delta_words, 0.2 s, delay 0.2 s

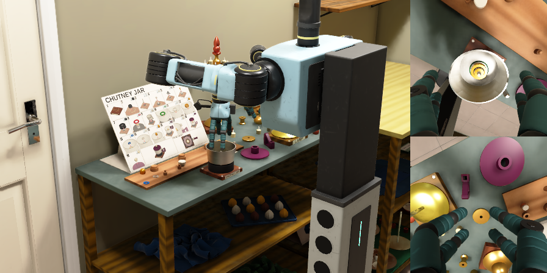R 191 757 2196, 0 100 0, -91 0 -41, 30, tips 18 -23 131, 19 23 131, -19 23 131, -19 -23 132. L 47 762 1941, 0 100 0, 21 0 98, 112, tips 19 66 132, 19 -65 132, -19 -65 131, -19 65 132. Base. Camera 887, 0 36 93, 100 1 0

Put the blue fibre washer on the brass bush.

R right 0 open 1t500500500i500500500m500500500r500500500 L left 9 near 4 cw 1 close 22t500486500i500513500m500514500r500486500
